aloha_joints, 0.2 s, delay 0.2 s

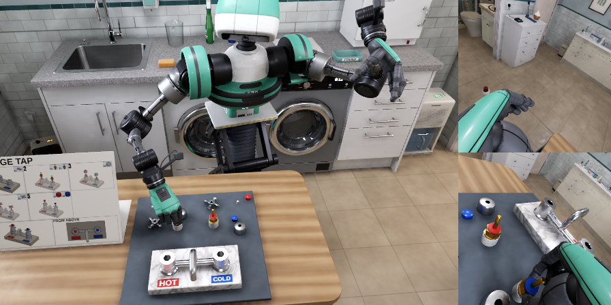R joints 0 51 12 108 64 -71 -8, 460 -378 57, -2 8 -100, 96 28 0, 10, tips 15 27 124, 17 61 125, 6 44 71, -10 40 63, -21 39 56. L joints 84 41 -26 107 57 -107 102, 525 191 480, 43 -65 -63, -72 -67 19, 96, tips 15 12 123, 21 -106 124, 4 -106 125, -13 -107 122, -28 -104 102. Torso joints 289. Base. Camera 1210 -414 923, -75 22 -63, 28 96 -1
[1.466, 0.714, -0.449, 1.863, 0.989, -1.868, 1.788, 1.00, 0.015, 0.012, 0.123, 0.021, -0.106, 0.124, 0.004, -0.106, 0.125, -0.013, -0.107, 0.122, -0.028, -0.104, 0.102, 0.008, 0.898, 0.218, 1.893, 1.122, -1.238, -0.136, 0.11, 0.015, 0.027, 0.124, 0.017, 0.061, 0.125, 0.006, 0.044, 0.071, -0.010, 0.040, 0.063, -0.021, 0.039, 0.056, 0.289, 0.000, 0.000, 0.000]

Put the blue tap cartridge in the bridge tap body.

[1.465, 0.714, -0.449, 1.862, 0.988, -1.867, 1.788, 1.00, 0.015, 0.012, 0.123, 0.021, -0.106, 0.124, 0.004, -0.106, 0.125, -0.013, -0.107, 0.122, -0.028, -0.104, 0.102, 0.116, 0.957, 0.201, 1.900, 1.185, -1.324, -0.104, 0.00, 0.018, 0.049, 0.116, 0.020, 0.040, 0.117, 0.006, 0.044, 0.068, -0.010, 0.040, 0.059, -0.021, 0.039, 0.054, 0.289, 0.000, 0.000, 0.000]
